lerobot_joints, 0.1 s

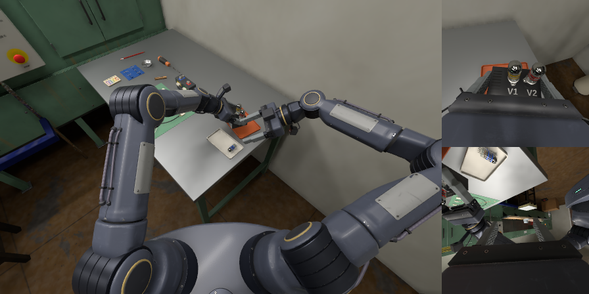R joints 59 56 73 102 -16 53 -79, 457 -115 215, 1 86 -50, -100 1 0, 77. L joints -17 69 -5 65 53 36 79, 639 -119 103, 23 -74 -63, -96 -30 0, 100. Torso joints 515. Camera 45 -6 736, 56 -3 -83, -6 -100 0
{"right_j1.pos": 58.7, "right_j2.pos": 56.2, "right_j3.pos": 72.9, "right_j4.pos": 102.4, "right_j5.pos": -16.4, "right_j6.pos": 52.9, "right_j7.pos": -78.5, "right_grip.pos": 70, "left_j1.pos": -16.7, "left_j2.pos": 68.6, "left_j3.pos": -5.2, "left_j4.pos": 64.8, "left_j5.pos": 53.3, "left_j6.pos": 36.3, "left_j7.pos": 79.0, "left_grip.pos": 91, "t1.pos": 514.6}

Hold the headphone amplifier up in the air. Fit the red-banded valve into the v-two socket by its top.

{"right_j1.pos": 58.7, "right_j2.pos": 56.2, "right_j3.pos": 72.9, "right_j4.pos": 102.4, "right_j5.pos": -16.4, "right_j6.pos": 52.8, "right_j7.pos": -78.5, "right_grip.pos": 70, "left_j1.pos": -18.8, "left_j2.pos": 74.2, "left_j3.pos": -6.1, "left_j4.pos": 58.6, "left_j5.pos": 55.5, "left_j6.pos": 30.4, "left_j7.pos": 83.9, "left_grip.pos": 82, "t1.pos": 514.7}
